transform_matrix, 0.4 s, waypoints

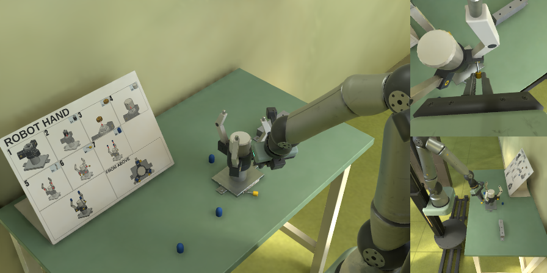R 427 -73 94, 40 -23 -88, -50 -87 0, 12. Base. Camera -166 775 1073, 53 -54 -65, -72 -70 0
matrix: 0.767 -0.498 0.404 0.427 -0.440 -0.867 -0.233 -0.073 0.466 0.001 -0.885 0.094; gripper: 0.012
base: 0.000 0.000 0.000

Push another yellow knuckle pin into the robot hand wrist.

matrix: 0.763 -0.496 0.414 0.443 -0.437 -0.869 -0.235 -0.081 0.476 -0.002 -0.879 0.098; gripper: 0.000
